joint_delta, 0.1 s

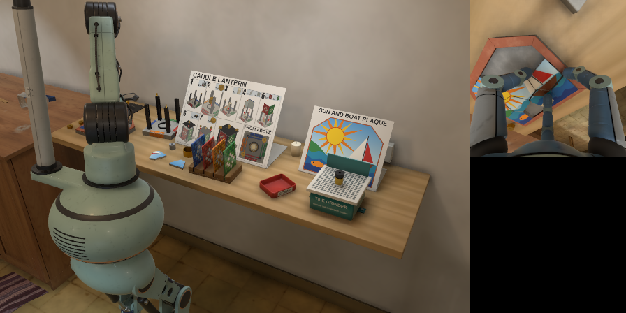R joints -40 42 94 -7 39 -146, 399 349 41, 0 0 -100, -98 -20 0, 57, tips 0 -37 147, 31 18 146, -32 18 146. Torso joints 285. Base. Camera -868 -815 848, 78 38 -51, 43 -90 -2

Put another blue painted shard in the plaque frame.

R499493504500503500501t500500500i500500500m500500500
